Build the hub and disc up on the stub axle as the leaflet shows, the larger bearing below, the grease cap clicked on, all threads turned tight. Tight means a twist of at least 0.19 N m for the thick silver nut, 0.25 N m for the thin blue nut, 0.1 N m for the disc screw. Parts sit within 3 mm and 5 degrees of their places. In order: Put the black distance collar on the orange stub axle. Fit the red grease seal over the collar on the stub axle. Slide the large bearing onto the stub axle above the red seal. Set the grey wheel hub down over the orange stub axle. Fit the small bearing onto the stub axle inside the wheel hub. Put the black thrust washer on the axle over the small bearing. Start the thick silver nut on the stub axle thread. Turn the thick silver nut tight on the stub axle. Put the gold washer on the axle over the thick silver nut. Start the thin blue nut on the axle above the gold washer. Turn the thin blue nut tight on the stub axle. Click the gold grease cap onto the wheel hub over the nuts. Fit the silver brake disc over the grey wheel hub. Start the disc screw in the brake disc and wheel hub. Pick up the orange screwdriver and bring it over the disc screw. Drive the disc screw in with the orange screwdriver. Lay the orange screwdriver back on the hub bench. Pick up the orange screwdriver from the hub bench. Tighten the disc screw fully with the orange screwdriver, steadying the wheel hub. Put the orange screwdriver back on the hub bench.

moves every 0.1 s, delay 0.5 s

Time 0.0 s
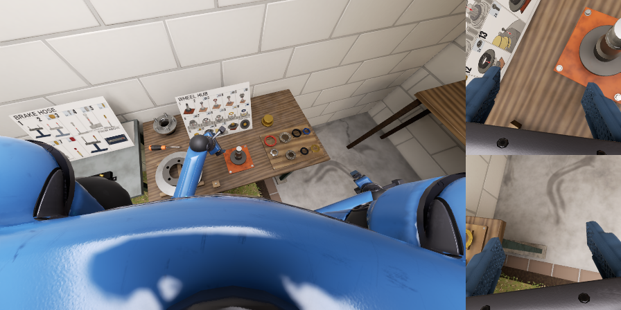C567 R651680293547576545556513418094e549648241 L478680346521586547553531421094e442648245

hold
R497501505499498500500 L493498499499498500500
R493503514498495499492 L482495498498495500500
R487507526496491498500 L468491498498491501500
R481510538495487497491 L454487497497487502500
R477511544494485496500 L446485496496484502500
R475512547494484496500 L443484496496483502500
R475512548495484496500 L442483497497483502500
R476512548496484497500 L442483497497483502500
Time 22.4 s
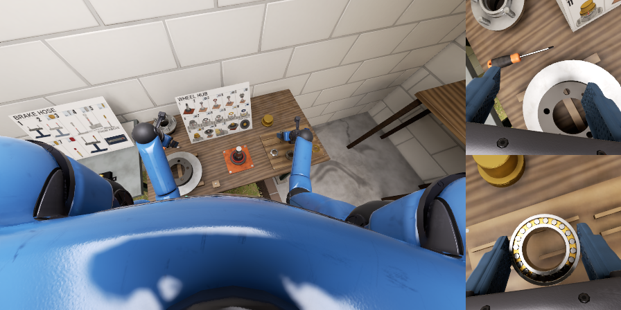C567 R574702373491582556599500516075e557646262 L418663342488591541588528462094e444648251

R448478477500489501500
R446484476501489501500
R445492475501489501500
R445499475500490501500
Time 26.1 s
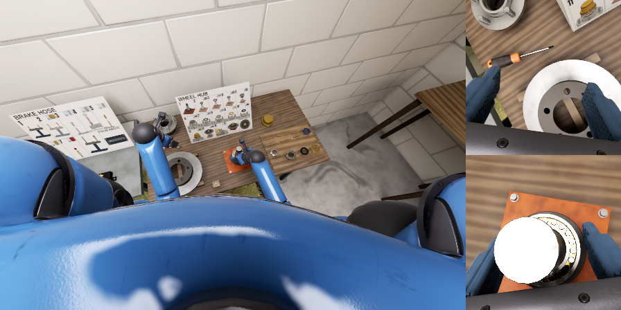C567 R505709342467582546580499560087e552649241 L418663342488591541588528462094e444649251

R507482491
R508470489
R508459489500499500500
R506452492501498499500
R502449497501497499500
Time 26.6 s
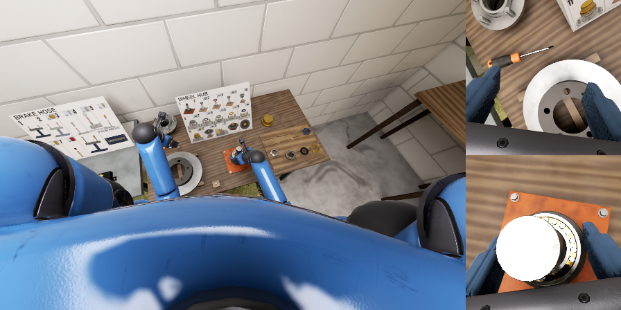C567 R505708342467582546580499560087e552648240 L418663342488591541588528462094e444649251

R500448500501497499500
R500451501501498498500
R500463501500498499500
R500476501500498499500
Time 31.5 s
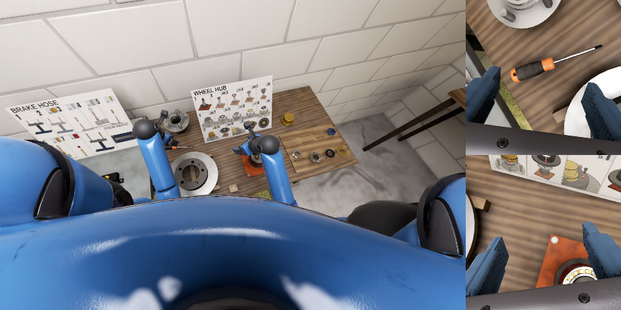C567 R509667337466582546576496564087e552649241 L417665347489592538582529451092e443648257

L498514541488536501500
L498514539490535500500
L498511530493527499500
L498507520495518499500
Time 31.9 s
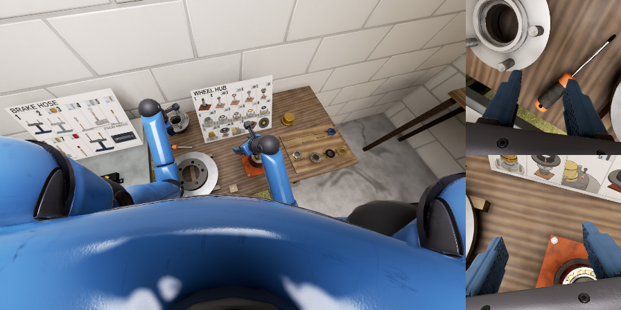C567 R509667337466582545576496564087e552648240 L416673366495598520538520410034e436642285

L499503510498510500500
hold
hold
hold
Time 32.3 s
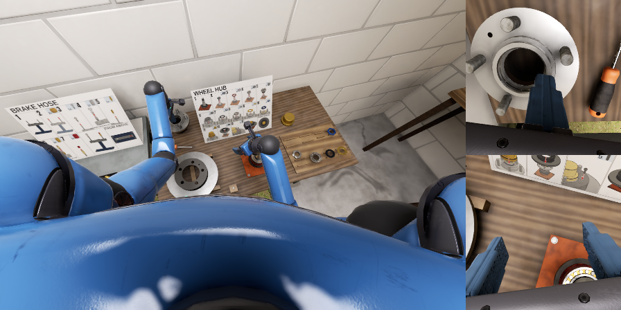C567 R509667337466582545576496564087e552649240 L416679384500600503486503401000e432629306

hold
hold
L499500500
L499500500
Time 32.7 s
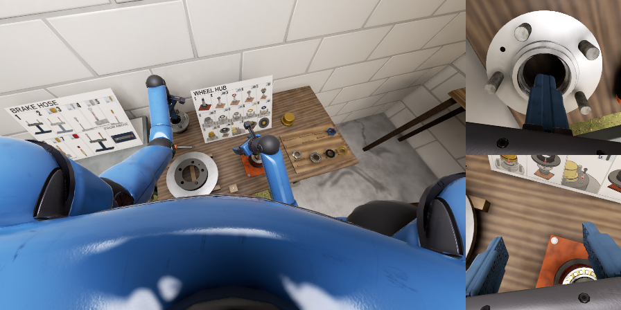C567 R509667337466582545576496564087e552649240 L415680388500600500473500404000e432627310

hold
hold
L500510500
L500520500
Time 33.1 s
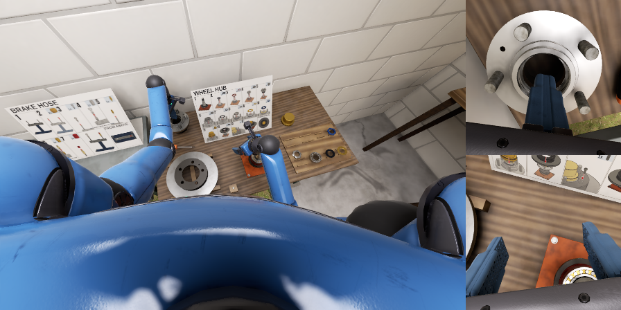C567 R509667337466582545576496564087e552649240 L415680388500600501474501404000e432627309

L501526499
L501528499
L502525497
L503520494500500500500
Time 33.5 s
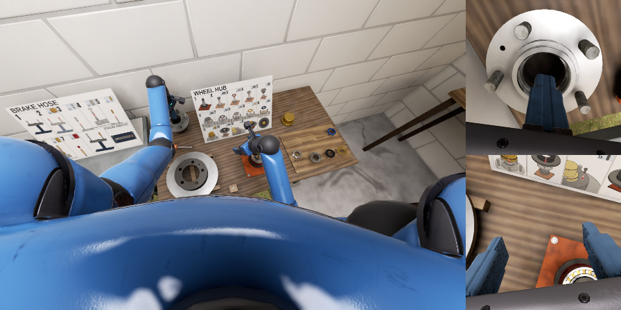C567 R509667337466582545576496564087e552649240 L415681388500600501474501403000e432627310

L505511489
L507503486
L509501482
L511500478
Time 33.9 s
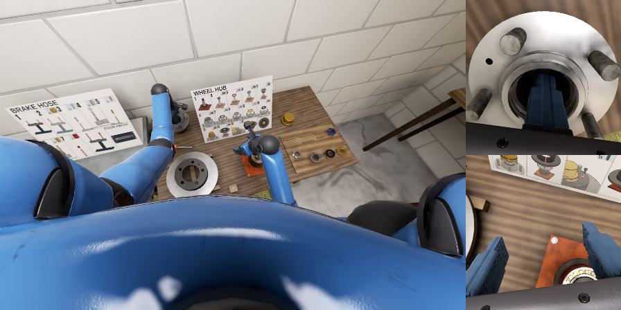C567 R509667337466582545576496564087e552649240 L415694387500600500474500403000e432627309

L512500476
L512499477
L511499477
L511500478
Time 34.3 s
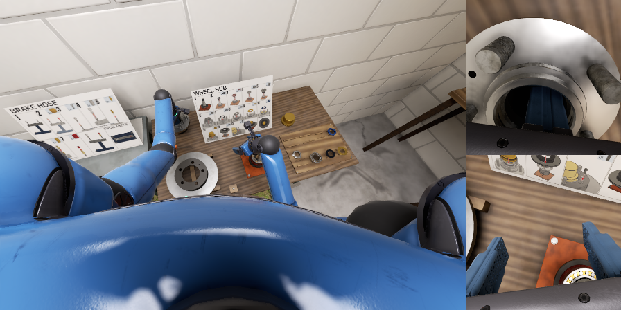C567 R509667337466583545576496564087e553648239 L417697384500600501474501403000e433629305

L510500478
L511500478
L511499478
L511499477
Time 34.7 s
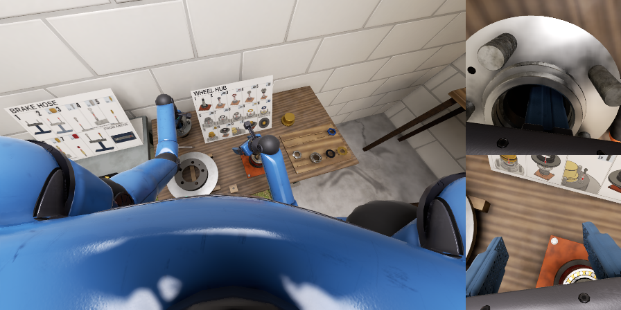C567 R509667337466583545576496564087e552648240 L421696376500600501474501403000e436636296

L510499478
L508498482
L503498493
L499497504
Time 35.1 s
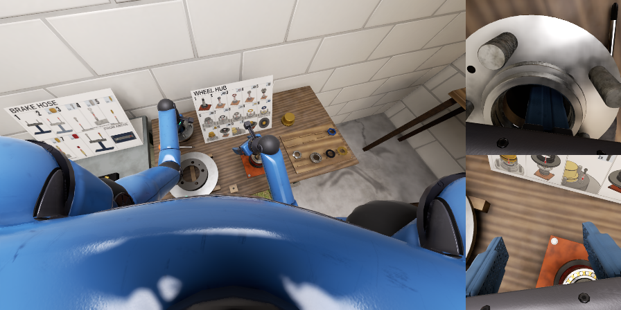C567 R509667337466583545576496564087e553648239 L424697370500600501474501403000e438639290

L497488507
L497479506
L498472504
L499469502
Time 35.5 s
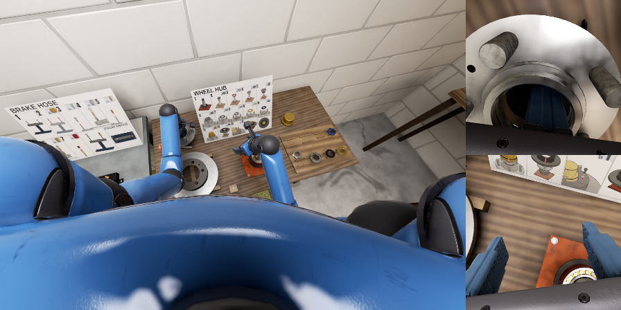C567 R509667337466582545576496564087e552648240 L426697364500600500474500403000e439642285

L500475500
L500483500
L500491500
hold
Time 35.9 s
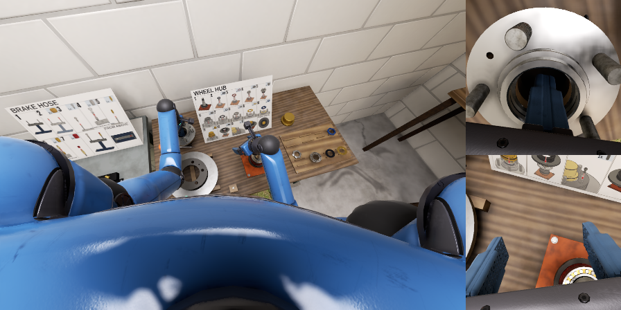C567 R509667337466582545576496564087e552648240 L425690366500600500474500403000e438641287

hold
R490502503499498499488 L498492503499500499507
R479505506499495498463 L495486507499500498529
R466509511498491497500 L486489518498501494500
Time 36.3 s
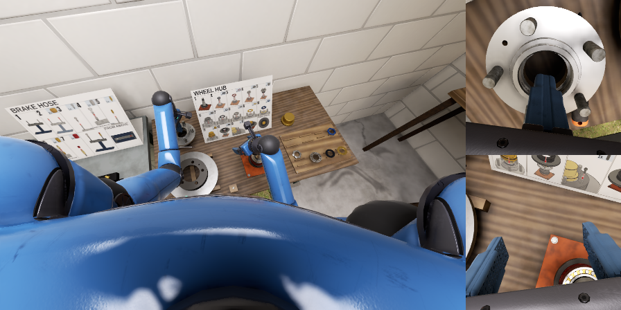C567 R509667337466582545576496564087e552649240 L425680367500600500474500403000e438640290

R456512515497489497460 L476495528497502490540
R453512516496488497465 L471498532496503487540
R454512515497488497500 L471500530496503487534
R453512515497488498500 L470505515496503486500
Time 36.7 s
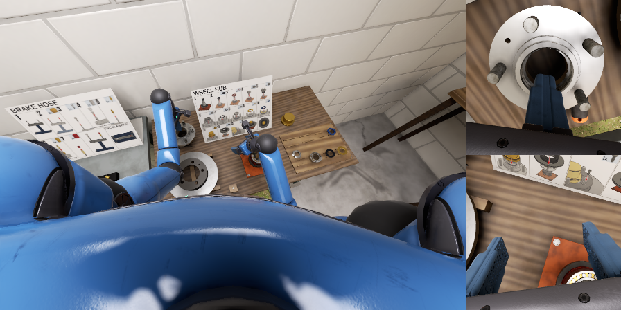C567 R504668339466583543574495567087e551649244 L424677368502600500474500403000e437639292

R452512515497487498500 L469512496495503484500
R451512515497487498500 L476520483496502486500
R449513515497487498500 L487527478498502490500
R453516515497488499500 L498527482499501494500
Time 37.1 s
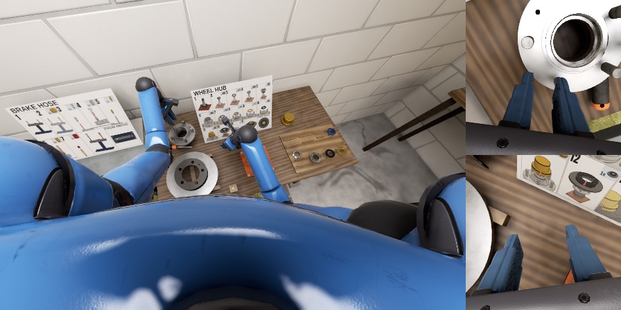C567 R487673344464587534562496578045e545647255 L414676379517598494470499405032e429630305

R459520514498490500500 L505520491
R471521510499494500500 L506512497
R484519506
R494513502
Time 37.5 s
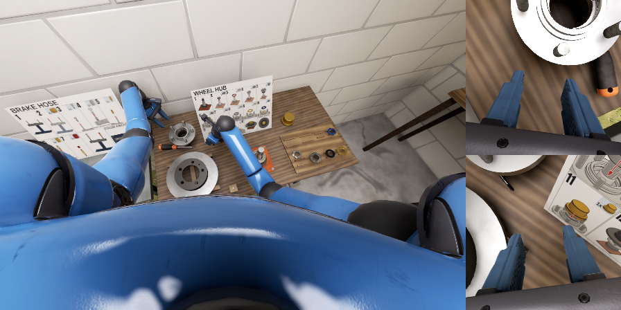C567 R465679352461590522546498589045e533642271 L403683378537592486466500406044e416617314

hold
R500501500
hold
hold
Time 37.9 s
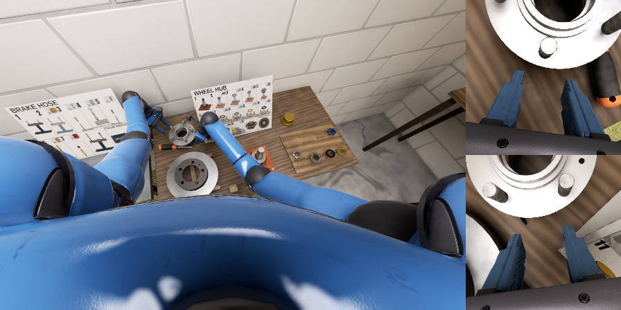C567 R449689357460591514535500594045e520631284 L404691374540590486466500406044e415618312

R498503501 L503505499
R495508502500499500500 L507511498
R493511503 L510514496
R492512503 L511513496
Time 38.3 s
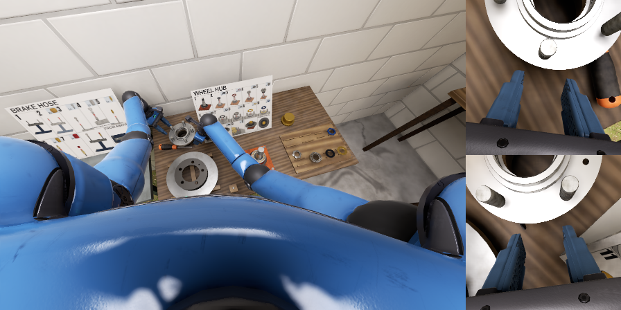C567 R448690358460591515535500594045e519631285 L404691374540590486466500406044e415618313

R492510502 L510509496
R493505502 L508504497500501500500
R494503502 L507502497
R493502502
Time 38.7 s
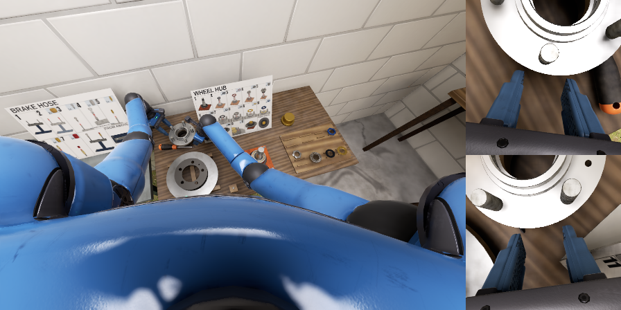C567 R446694359460591514534500594045e518629287 L407695373540590486466500406044e416620312

hold
R494499502
hold
hold
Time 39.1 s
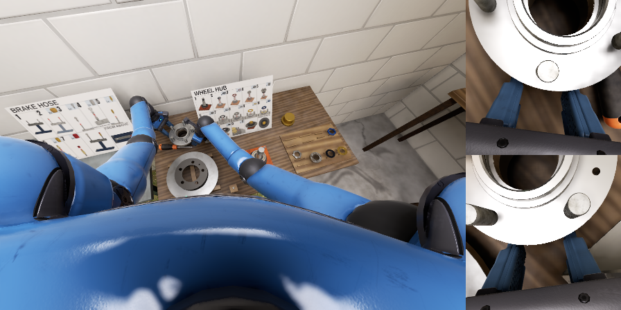C567 R444697360461591514534500594045e515626289 L409697372539591486465500406044e418622311

R495496501
R495492501e497491502 L507496498e503497498
R495484501e496483502 L506488498e503489498
R494473501e497478501 L506477498e503483499
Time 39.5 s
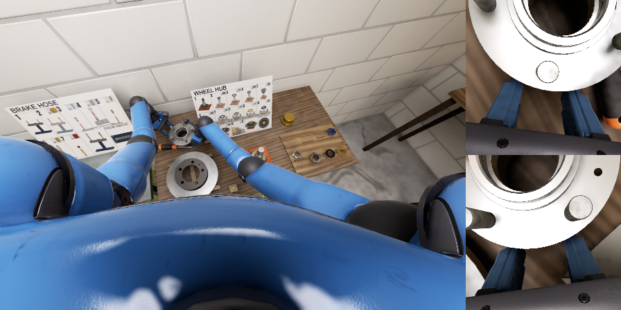C567 R444698360461591514534500594045e514625290 L409697372539591486465500406044e418622311

R493461502e498478500 L505467498e502482498
R494460501e499479500 L506467497e502482499
R494466500e498479501 L506472496e502482499
R494470501e498479501 L506476497e501481500
R493470503e498478501 L505476499e501480500
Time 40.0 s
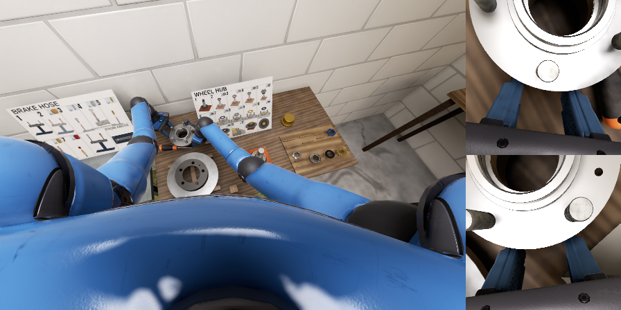C567 R445700358462592513534501594045e515624288 L410699371539591485465500406045e419621308

R493469504e498478501 L505475499e501480500
R493468503e498478501 L505474498e501480500
R494470501e498478501 L506476497e501480501
R494475501e497477502 L506481497e500478503
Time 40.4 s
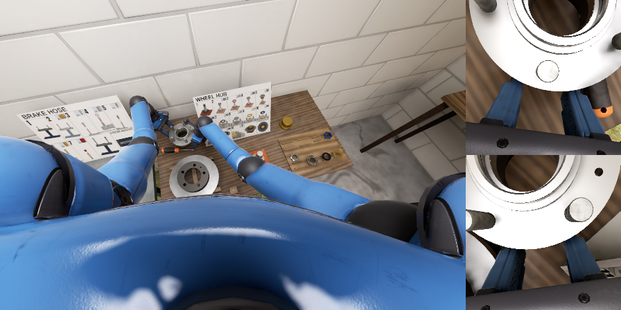C567 R444698359462592513534501594045e514624289 L409697371539591486465500406045e419622309

Re497486502 L506488497e500487502
hold
R493488503
hold
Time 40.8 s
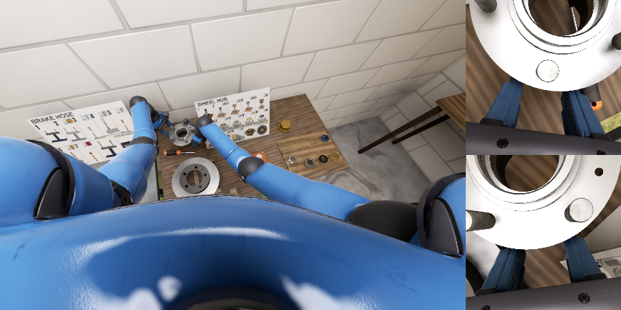C567 R444699358462592513534501594045e515624288 L409697371539591486465500406045e419622308

hold
hold
R500484499 L512490495
R508482497 L520489492
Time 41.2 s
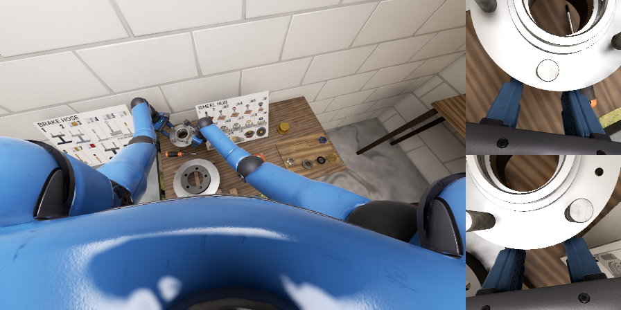C567 R444701358462592513534501594045e514624290 L410699371539591486465500406045e418622309

R518482494 L530488489500499499500
R524480493 L536486487
R527480491502499502500 L540485486
R528479491 L540484485
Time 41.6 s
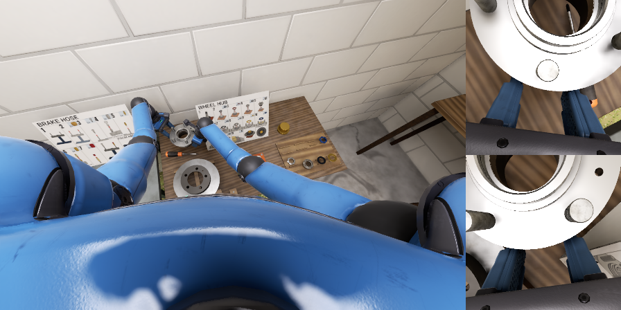C567 R445700358462592513534501594045e515626288 L410699371539591486465500406045e419623308

R528480491502499503500 L540485485
R527481491 L540486485499499498500
R528481491502499502500 L540486485
R528481491 L540485486
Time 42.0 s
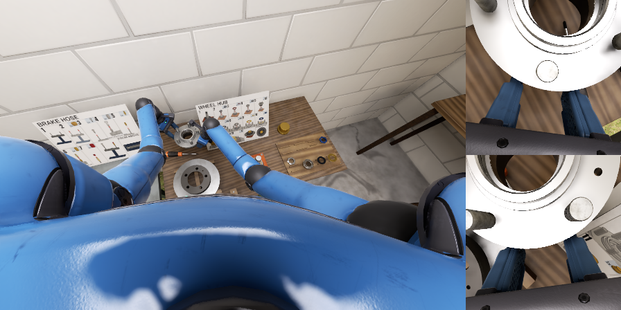C567 R455697355462592513534501594045e525635280 L420696367539591486466500406045e427632299

R528481490502499502500 L541485485
R528482490 L541485485500500498500
R528482490502499502500 L541485485
R528482490502498502500 L540485485500500498500
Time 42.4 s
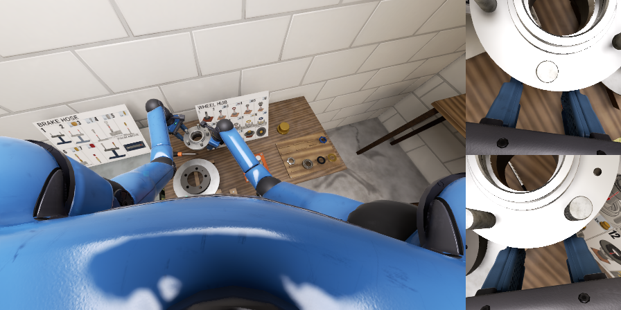C567 R470693350461591512533501594045e534641272 L435692362539591486468499405045e434638291

R528482490 L540485485
R528483490 L540486485500500498500
R528483490 L540486485
R528483490502498502500 L540485485500500498500
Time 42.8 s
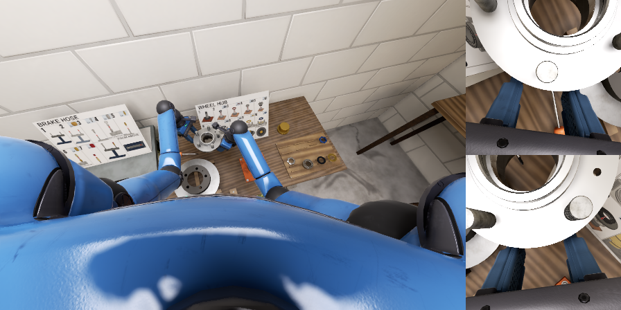C567 R485689345461591512532501595045e542645264 L450689357539591487469499405045e440642284

R528484490 L540485485
R527485490 L540486485500500498500
R526485491 L539487486
R526486491501499501500 L539488486
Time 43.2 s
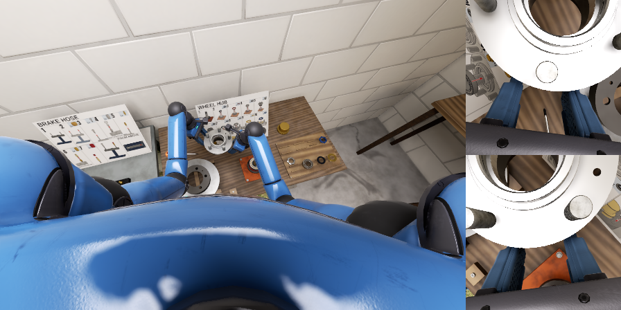C567 R500686340461591512531501595045e547647256 L465685351539591487470499405045e444644279

R525488491 L538489486501500497500
R524489491502499501500 L537490486
R523490491 L536490487
R522491491 L536491487500501497500
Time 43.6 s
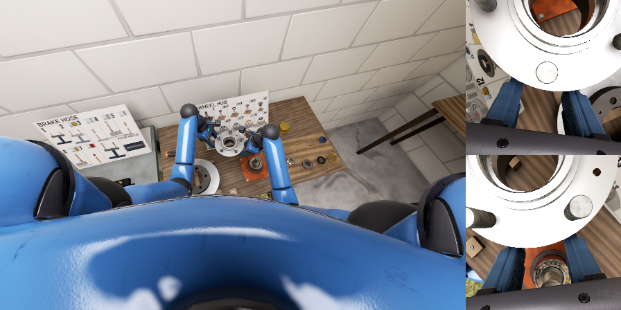C567 R515682335461591512530501595045e550648250 L479682346539591487471499404045e447645275

R522492491501499501500 L535492487
R522492492 L535493487501500497500
R522493492 L535493488
R520493492502500500500 L533492488501501496500
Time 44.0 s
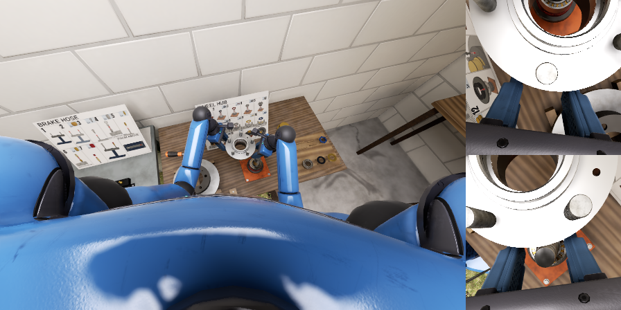C567 R528680331461591511529500596045e551648246 L493680341539591488472499404045e450646272

R515493493 L528491490
R509493495501500501500 L522492492
R502493498 L515492495
R496494500
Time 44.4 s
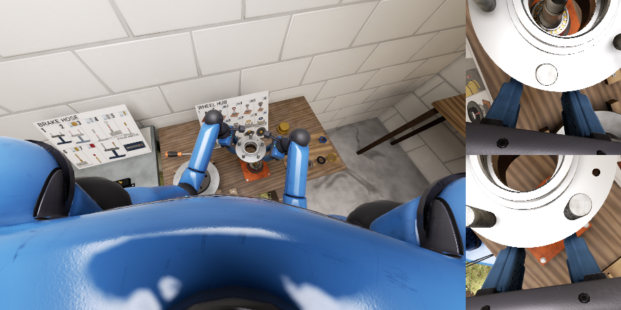C567 R541680326461592511528500596045e552648243 L505680336539591488473499404045e453646271

hold
hold
L507491497
hold
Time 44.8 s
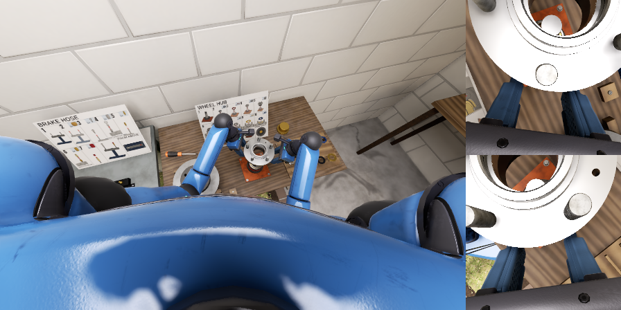C567 R549679324462592511528500596045e551648243 L513681334540591489473500404045e454646271

R494500500502500503500 L508496497502502499500
R494509499504501505500 L507502497503502501500
R493517499504501505500 L507510497503502500500
R494521500 L507518497
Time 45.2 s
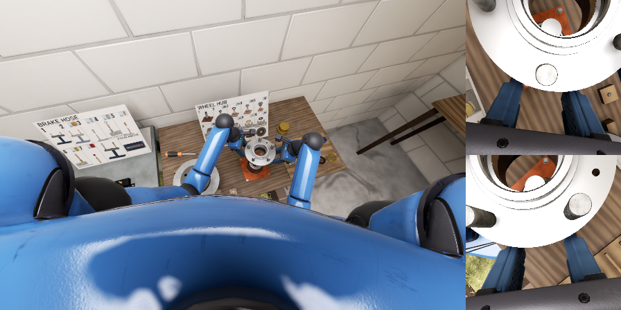C567 R549680324462592511528500596045e552648242 L513681333540591488473500404045e454646270

R494523500 L507522497501501498500
R493523501 L507522497
R494519501 L507517497
R494512501 L508511497
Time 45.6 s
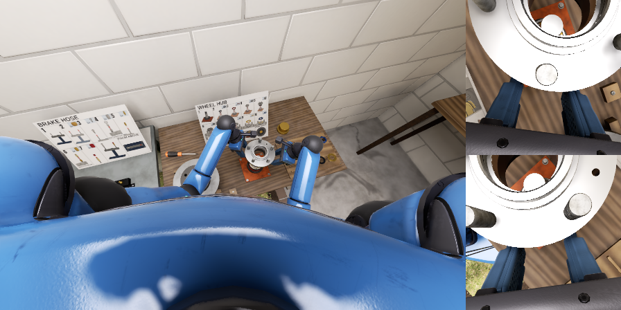C567 R549686323459590514529498596046e551648239 L513685334537592490472501404045e454646270

R494504501 L508503498
L507496498
hold
hold
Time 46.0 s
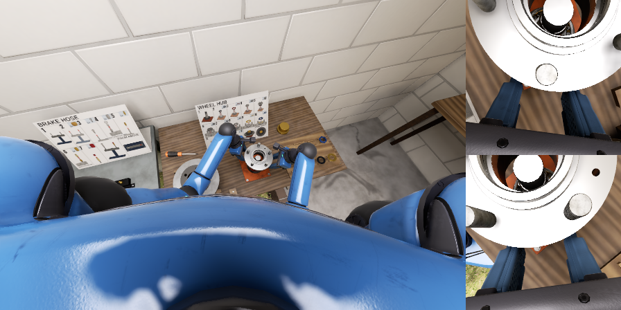C567 R549698323459590514528498596046e550648238 L513697333536593491472501404045e453646268

R494497502 L508496498
R494502503 L508502499
R494505503501500501500 L508505499
R494507502 L508506499
R494507502 L508506498
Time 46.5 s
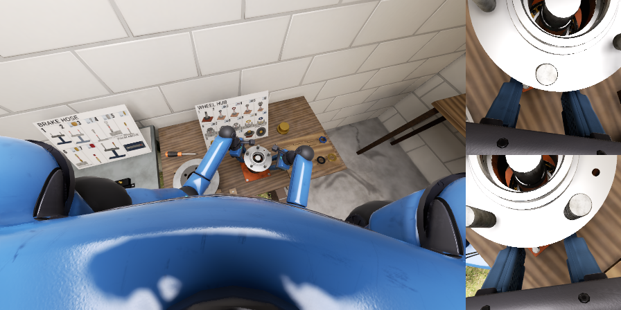C567 R549701323459590514529498596046e550648238 L513700333536593491472501404045e453646268

R493507502 L507506498
R493506501 L507505498
R494505501 L508504498
R494503502 L508502498
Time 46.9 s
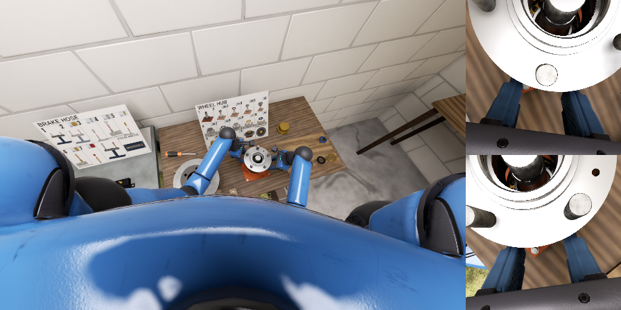C567 R549706323459590514528498596046e550648238 L513705334536593491472501404045e454646268

R494503502 L507502498
hold
R494502501 L507502498500502498500
hold
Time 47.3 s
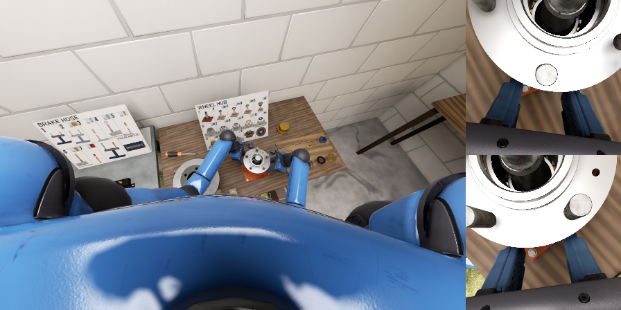C567 R549711323459590514528498596045e551648238 L513710334536593491472501404045e454646269

R495501501
R497500501 L504500498
R503498499 L498497500
R510495497 L489492502
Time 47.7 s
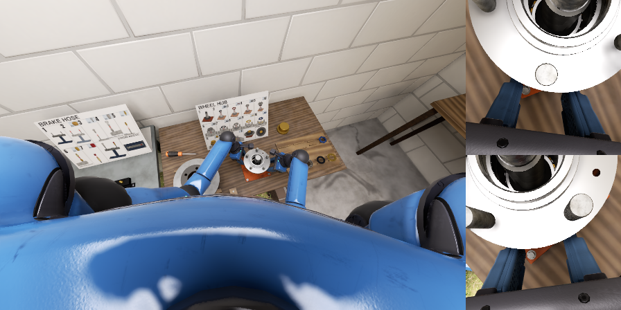C567 R549713325459590515529497596045e551649240 L514712335538592492472503404045e454646271

R516484494 L481480504500500501500
R517474493 L476469504500498501500
R514475495 L467468504502495504500
R509482497 L456473503503491507500
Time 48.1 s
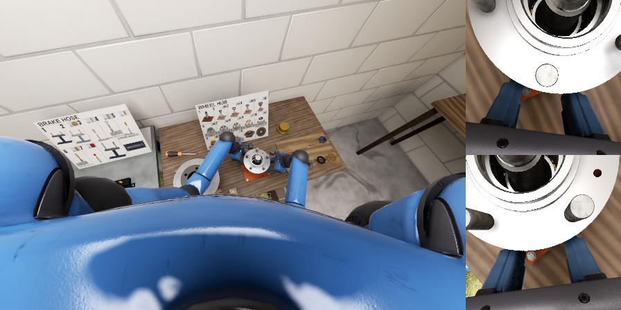C567 R549713325458589515529497596045e551649240 L514712335539592491471503404045e454646270

R505490498 L449477503504488508500
L446480503505486509500
L445480503505485509500
L444480503506485509500
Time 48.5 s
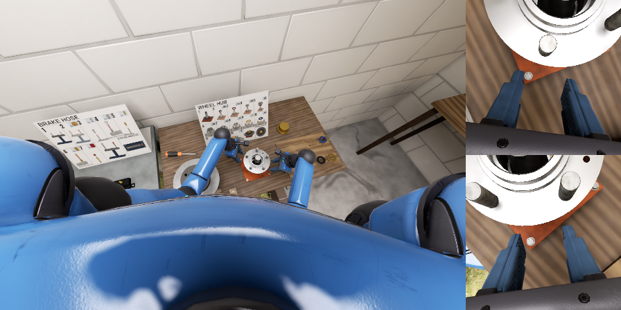C567 R556705322458589515529497596045e550648239 L505702336538592492473503404044e450647267

L444480503507485509500
L445480503507485508500
L445480503507486507500
L444480503507486507500
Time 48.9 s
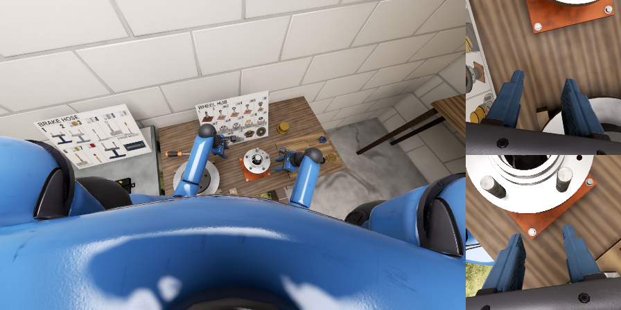C567 R558702322458589515529497596045e551648239 L483692338527596505491508401044e446648258

L443479503508485507500
L444479503509485507500
L446480503509486507500
L449481502508487506500
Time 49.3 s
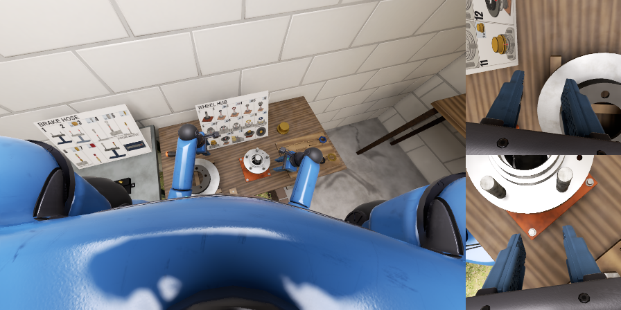C567 R558702322458589515529497596045e551648240 L458683340513597520512518402044e444649251

L460485502507489504500
L472489502505493503500
L486494501502496502500
L496498501
